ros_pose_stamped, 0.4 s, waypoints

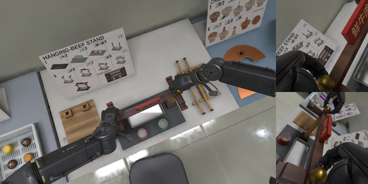R 515 -139 265, 0 -1 -100, 12 99 -1, 22, tips 12 22 104, 20 56 105, 5 57 105, -8 34 49, -18 33 44. L 463 157 265, -2 1 -100, -97 24 2, 22, tips 13 -22 104, 20 -56 105, 5 -56 105, -8 -34 49, -18 -33 44. Base. Camera 329 95 1047, 27 -7 -96, -25 -97 0
right_pose: {position: {x: 0.5145, y: -0.1387, z: 0.2650}, orientation: {x: -0.061, y: -0.998, z: 0.007, w: 0.001}}
right_gripper: {position: 0.0223}
right_thumb: {thumb_x: 0.0124, thumb_y: 0.0218, thumb_z: 0.1040}
right_index: {index_x: 0.0197, index_y: 0.0565, index_z: 0.1049}
right_middle: {middle_x: 0.0054, middle_y: 0.0569, middle_z: 0.1049}
right_ring: {ring_x: -0.0079, ring_y: 0.0339, ring_z: 0.0492}
right_little: {little_x: -0.0177, little_y: 0.0335, little_z: 0.0442}
left_pose: {position: {x: 0.4630, y: 0.1569, z: 0.2647}, orientation: {x: 0.615, y: -0.788, z: -0.011, w: 0.004}}
left_gripper: {position: 0.0218}
left_thumb: {thumb_x: 0.0129, thumb_y: -0.0217, thumb_z: 0.1044}
left_index: {index_x: 0.0199, index_y: -0.0563, index_z: 0.1053}
left_middle: {middle_x: 0.0054, middle_y: -0.0559, middle_z: 0.1047}
left_ring: {ring_x: -0.0083, ring_y: -0.0339, ring_z: 0.0486}
left_little: {little_x: -0.0179, little_y: -0.0332, little_z: 0.0442}
base: {forward: 0.0000, left: 0.0000, turn_left: 0.000}

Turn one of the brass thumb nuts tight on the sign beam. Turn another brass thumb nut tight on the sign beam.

right_pose: {position: {x: 0.5142, y: -0.1386, z: 0.2653}, orientation: {x: -0.383, y: -0.924, z: 0.000, w: 0.004}}
right_gripper: {position: 0.0077}
right_thumb: {thumb_x: 0.0149, thumb_y: 0.0422, thumb_z: 0.0973}
right_index: {index_x: 0.0189, index_y: 0.0466, index_z: 0.1021}
right_middle: {middle_x: 0.0049, middle_y: 0.0469, middle_z: 0.1012}
right_ring: {ring_x: -0.0084, ring_y: 0.0344, ring_z: 0.0481}
right_little: {little_x: -0.0177, little_y: 0.0344, little_z: 0.0434}
left_pose: {position: {x: 0.4649, y: 0.1593, z: 0.2652}, orientation: {x: 0.280, y: -0.960, z: -0.003, w: 0.000}}
left_gripper: {position: 0.0074}
left_thumb: {thumb_x: 0.0140, thumb_y: -0.0418, thumb_z: 0.0974}
left_index: {index_x: 0.0182, index_y: -0.0463, index_z: 0.1022}
left_middle: {middle_x: 0.0052, middle_y: -0.0475, middle_z: 0.1017}
left_ring: {ring_x: -0.0084, ring_y: -0.0341, ring_z: 0.0483}
left_little: {little_x: -0.0177, little_y: -0.0342, little_z: 0.0430}
base: {forward: 0.0002, left: 0.0002, turn_left: 0.001}
